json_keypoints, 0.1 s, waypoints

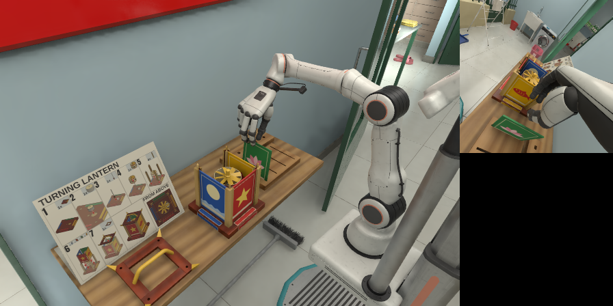R 540 136 240, -1 12 -99, -9 99 12, 28, tips 21 42 177, 34 91 178, 9 91 178, -14 57 94, -30 55 84. Base. Camera -145 899 948, 58 -54 -61, -66 -75 3
{"arm": {"points": [540.9, 122.0, 358.9, 542.0, 112.3, 236.9, 537.4, 159.5, 242.5], "thumb": [21.1, 41.8, 176.5], "index": [34.1, 90.9, 178.4], "middle": [9.0, 90.9, 177.6], "ring": [-13.9, 57.1, 93.6], "little": [-29.9, 55.3, 84.4]}, "base": [0.0, 0.0, 0.000]}

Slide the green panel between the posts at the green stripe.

{"arm": {"points": [542.0, 104.9, 357.9, 544.4, 90.1, 236.5, 540.9, 137.1, 239.9], "thumb": [21.1, 42.4, 176.6], "index": [34.1, 90.7, 178.4], "middle": [9.0, 90.7, 177.6], "ring": [-14.0, 57.3, 93.7], "little": [-30.0, 56.1, 83.7]}, "base": [-0.4, -0.9, 0.000]}
